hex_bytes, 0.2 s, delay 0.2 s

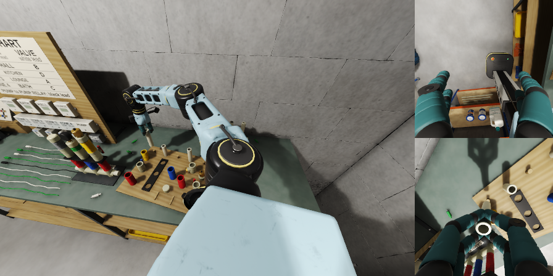R -327 484 573, -7 99 8, 59 10 -80, 0, tips 19 -4 131, 19 7 131, -19 6 131, -19 -5 131. L -299 267 -270, 0 100 0, 27 0 96, 112, tips 19 66 131, 19 -66 131, -19 -66 131, -19 66 131. Base. Head -74 43. Camera 662, 0 68 73, 100 0 0

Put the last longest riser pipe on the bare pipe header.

800800800800800800FFF800800800800800800800800800800800800800800800800800800000800800800800800800800800800800800800800800800800800
